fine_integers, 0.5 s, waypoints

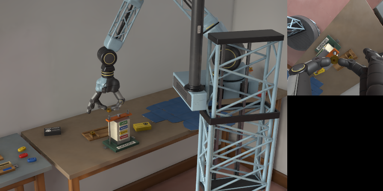R 228 547 212, 1 1 -100, 39 92 1, 19, tips 0 -24 159, 30 94 177, 0 18 160, -30 95 176. Base. Camera -1707 788 1078, 90 -20 -38, -21 -98 0
22835,54743,21155,6233,30748,110,1872,0,-2408,15860,3034,9428,17665,0,1794,16008,-3034,9491,17626,0,0,0

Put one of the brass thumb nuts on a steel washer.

22915,54742,20135,6245,30747,151,418,0,-1831,15603,3034,9418,17672,0,995,15598,-3034,9497,17576,-4,1,3
